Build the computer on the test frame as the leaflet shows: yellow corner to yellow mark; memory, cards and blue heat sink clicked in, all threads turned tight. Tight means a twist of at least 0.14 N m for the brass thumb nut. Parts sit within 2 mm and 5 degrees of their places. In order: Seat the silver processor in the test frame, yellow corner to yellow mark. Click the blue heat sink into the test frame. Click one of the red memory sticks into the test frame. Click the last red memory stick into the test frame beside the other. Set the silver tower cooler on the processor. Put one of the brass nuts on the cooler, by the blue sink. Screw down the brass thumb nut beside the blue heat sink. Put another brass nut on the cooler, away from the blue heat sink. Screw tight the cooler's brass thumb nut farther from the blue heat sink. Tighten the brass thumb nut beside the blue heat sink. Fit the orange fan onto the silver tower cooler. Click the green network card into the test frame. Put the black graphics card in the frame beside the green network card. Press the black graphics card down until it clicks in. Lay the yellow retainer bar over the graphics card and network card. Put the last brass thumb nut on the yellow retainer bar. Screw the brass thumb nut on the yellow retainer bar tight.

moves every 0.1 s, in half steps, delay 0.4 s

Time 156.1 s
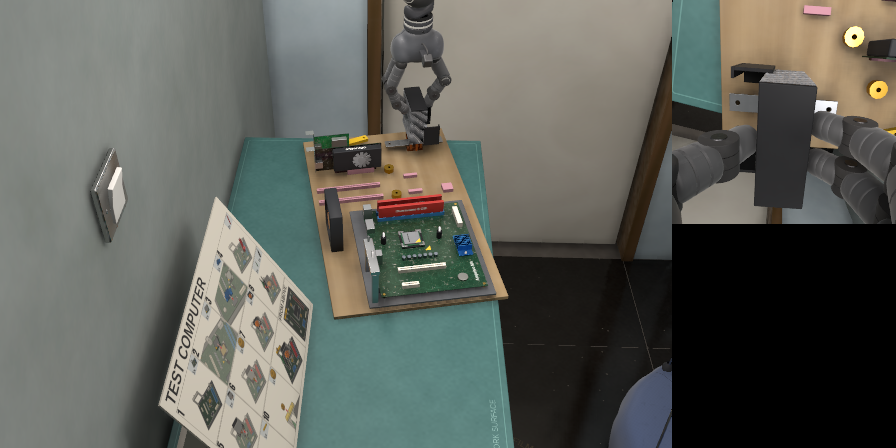C542 R537751629500600500401500486034t500471676i515527678m485527678e636650675

Rt500527489i500479493m500478493
Rm500478492
hold
Ri500479492
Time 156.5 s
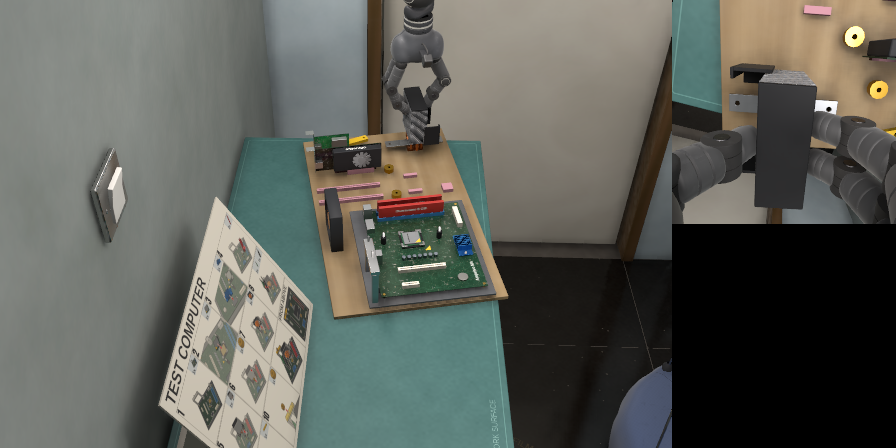C542 R537752629500600500401500486030t500473676i515525677m485525678e636650675

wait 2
R502472497e503488490
R501444491e505474479
R499420470502500501500e504462464
R497416446e503444438
R494436419e491450430
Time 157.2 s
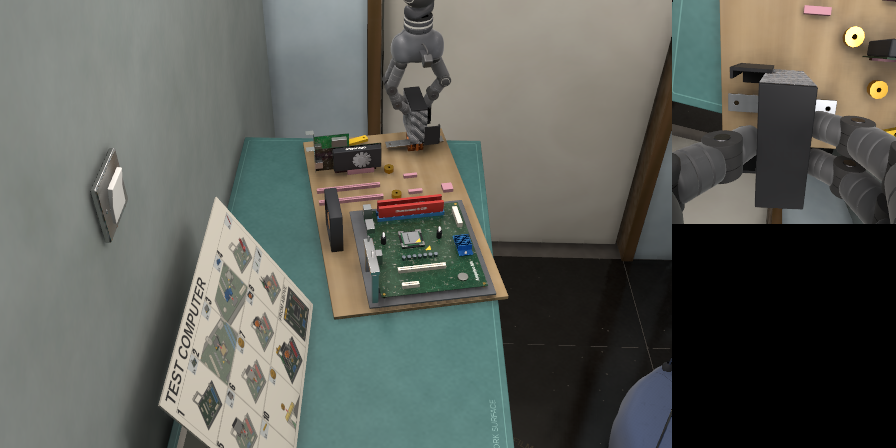C542 R537751629500600500401500486030t500473675i515525677m485525678e637649674

R495464400e477474436
R493486394e465494445
R492494391e464500447
R493494389499500502500e463500446
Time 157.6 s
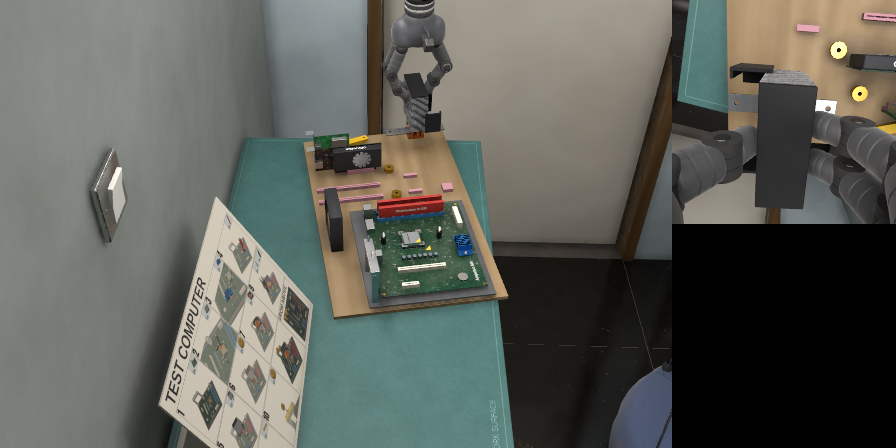C542 R536737621499600500401499486030t500473675i515525677m485525678e638638663

R493496389e464502444
R493494389e464504440
R495496390e464506437
R495496390e465506435
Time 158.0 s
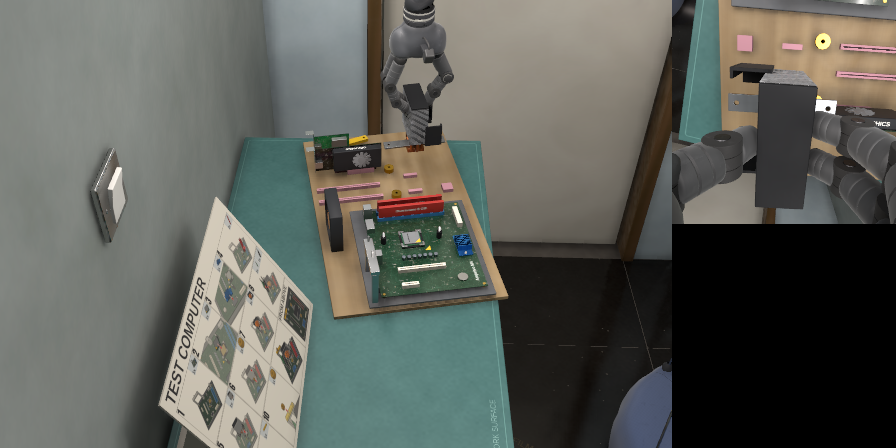C542 R534734602500600501401500486030t500473675i515525677m485525678e633637654

R493496389e465506433
R492496391499502502500e466508431
R494500395e467510432
R497512412e469516443
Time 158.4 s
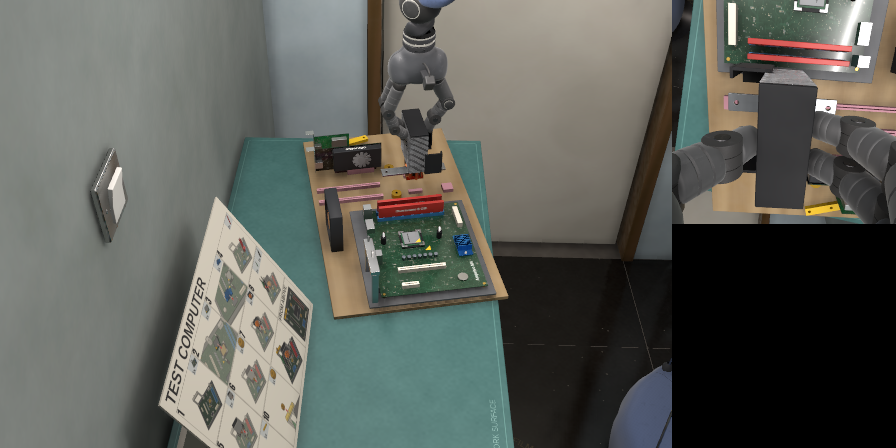C542 R533734578499600500401499486030t500473675i515525677m485525678e626636640

R499524430e470522459
R499528460e477524481
R500524483e484520496
R501512496e490514503
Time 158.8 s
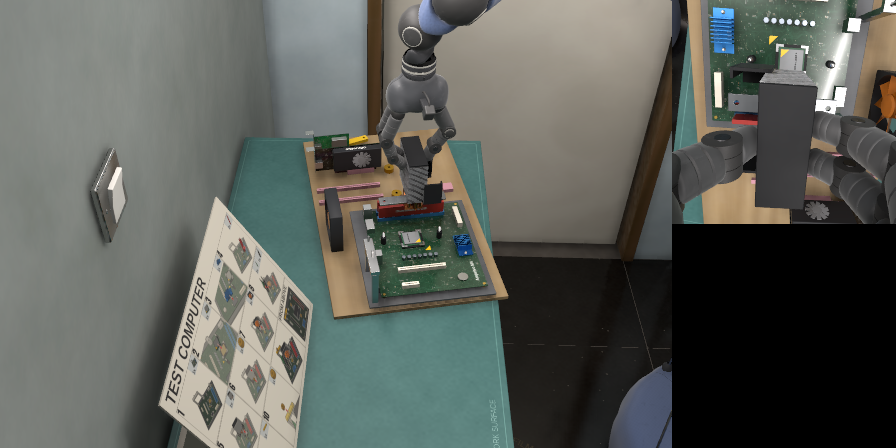C542 R531735553499600500401499487030t500473675i515525677m485525678e617638622

Re494506501
hold
hold
hold
